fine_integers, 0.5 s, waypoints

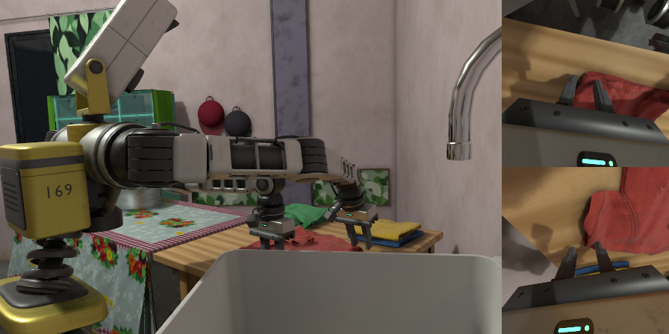R 664 -241 37, 32 0 -95, -2 100 -1, 34. L 387 -163 35, 0 0 -100, -2 100 0, 31. Base. Camera -309 -838 400, 68 72 -12, 72 -69 -5
66445,-24118,3668,-245,28128,-36,3442,38697,-16304,3499,341,-31381,22,3119,0,0,0

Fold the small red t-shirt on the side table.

66512,-24188,1847,-232,28119,-30,3442,38638,-16287,1676,340,-31382,36,3197,28,1,-3
